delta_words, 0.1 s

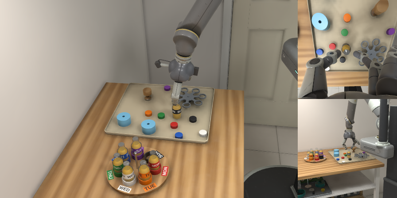R 53 752 1099, -16 98 9, 24 -5 97, 36, tips 0 -31 175, 30 122 159, 0 28 178, -30 125 157. Camera 864, -5 57 82, 100 8 0

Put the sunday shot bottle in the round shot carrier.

R down 13 tipaway 0 close 7t500504500i500503497m500496500r500499501
